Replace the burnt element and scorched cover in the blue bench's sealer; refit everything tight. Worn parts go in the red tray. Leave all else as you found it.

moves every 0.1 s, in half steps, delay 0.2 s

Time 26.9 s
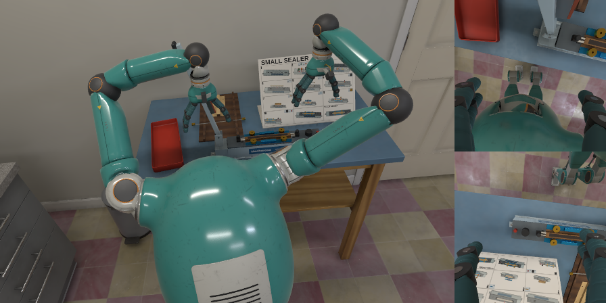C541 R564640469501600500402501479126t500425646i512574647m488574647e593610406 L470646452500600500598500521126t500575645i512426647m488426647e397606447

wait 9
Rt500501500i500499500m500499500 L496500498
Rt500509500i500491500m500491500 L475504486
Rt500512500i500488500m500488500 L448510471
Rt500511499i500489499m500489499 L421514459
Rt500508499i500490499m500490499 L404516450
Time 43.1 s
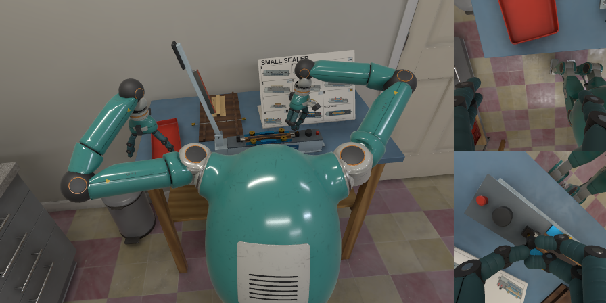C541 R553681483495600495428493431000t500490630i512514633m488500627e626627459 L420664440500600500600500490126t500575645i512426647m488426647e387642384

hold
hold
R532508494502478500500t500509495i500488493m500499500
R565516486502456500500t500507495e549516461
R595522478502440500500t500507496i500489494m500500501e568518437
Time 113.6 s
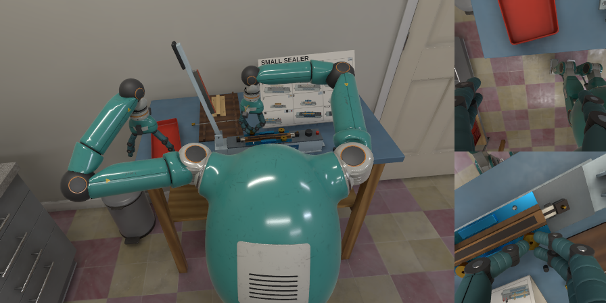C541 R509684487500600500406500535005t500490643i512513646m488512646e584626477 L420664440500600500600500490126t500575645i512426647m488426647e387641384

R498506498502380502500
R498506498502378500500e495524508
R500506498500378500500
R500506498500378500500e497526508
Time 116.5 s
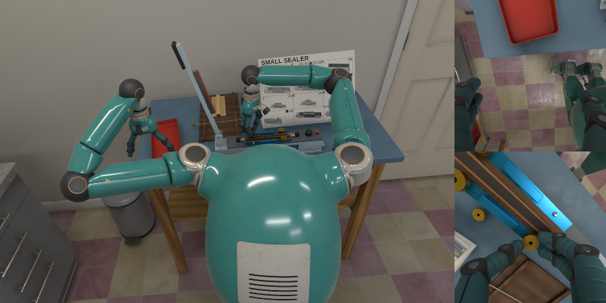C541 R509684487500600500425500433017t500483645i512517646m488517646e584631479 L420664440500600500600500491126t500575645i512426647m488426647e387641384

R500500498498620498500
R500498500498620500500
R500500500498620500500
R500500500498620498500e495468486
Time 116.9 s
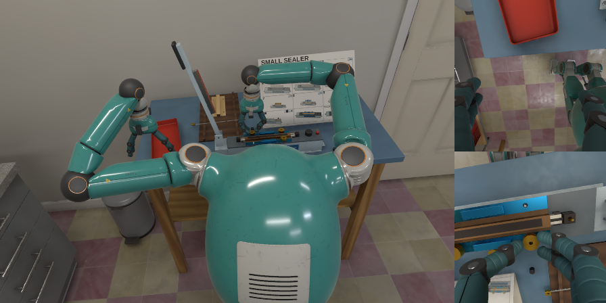C541 R509684486500600500401500516017t500482645i512517646m488517646e584626477 L420664440500600500600500491126t500575645i512426647m488426647e387641384

R498500498500618498500
R498498498500618500500
R500500500498620500500e497470484
R500500500498620500500
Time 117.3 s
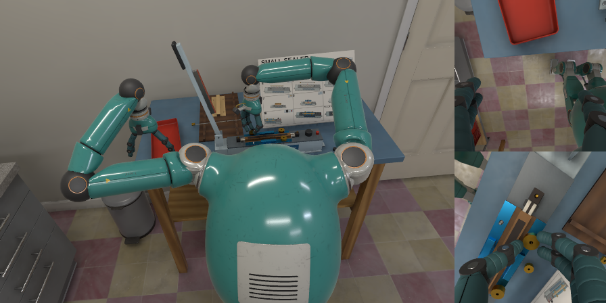C541 R509684486500600500450500587017t500482645i512517646m488517646e583620474 L420664440500600500600500490126t500575645i512426647m488426647e387641384

R498498500498620498500
R498500500498618498500e491470483
R498500500498618500500
R498500500500610500500i500501500m500501500
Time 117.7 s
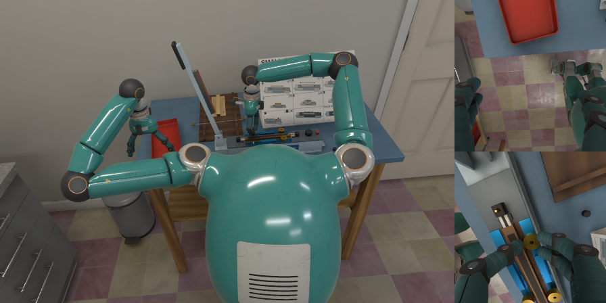C541 R509684486500600500537500593017t500482645i512517646m488517646e582614471 L420664440500600500600500491126t500575645i512426647m488426647e387642384

R500504502500570500500t500503499i500498499m500498499
R500506500500526500500t500503500i500498500m500498500
R500506500t500504501i500496501m500496501
Rt500503501i500497501m500497501
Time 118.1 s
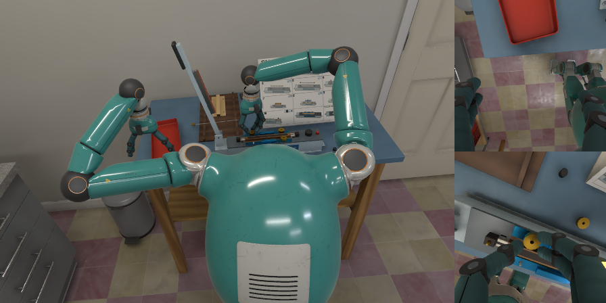C541 R509684486500600500588500547017t500482645i512517646m488517646e580609468 L420664440500600500600500490126t500575645i512426647m488426647e387641384

R500502500t500501500i500500499m500500499
Rt500504497i500498498m500497498
hold
R500502500500492500500t500505498i500496499m500496499e498498498
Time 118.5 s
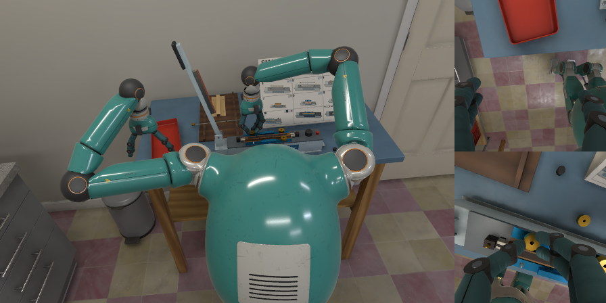C541 R509684486500600500591500542012t500485646i512515646m488515646e580609468 L420664440500600500600500490126t500575645i512426647m488426647e387641384

R500502500500450500500e502510506
R500502500500404500500
R502504500502384500500e511532521
R502504500502380502500i500496499
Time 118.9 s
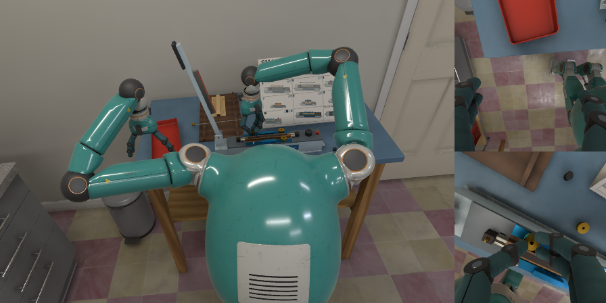C541 R509684486500600500583500555008t500489644i512514646m488514646e581609468 L420664440500600500600500491126t500575645i512426647m488426647e387642384

R500504500502378502500t500503499m500496499e509532517
R500506500500378500500t500503499i500496499m500496499
R500506500502378500500t500504499i500495499m500495499e503530516
R500506500502378500500t500505498i500494498
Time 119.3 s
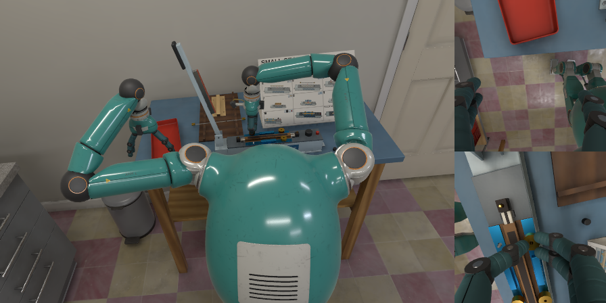C541 R509684486500600500501500600006t500490643i512513646m488513646e583616472 L420664440500600500600500490126t500575645i512426647m488426647e387641384

R500506500500378502500t500506498m500494498
R500506500500378502500e503532514
R500506500502378500500
R498506500502380500500e501530512
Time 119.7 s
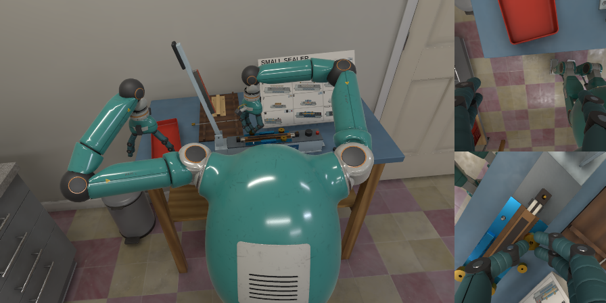C541 R510684486500600500423500563005t500490644i512513646m488513646e584623476 L420664440500600500600500490126t500575645i512426647m488426647e387641384

R498508500500378500500
R498508500500378502500e499526510
R498508500500378502500e503524508
R498508498500380502500e497524508
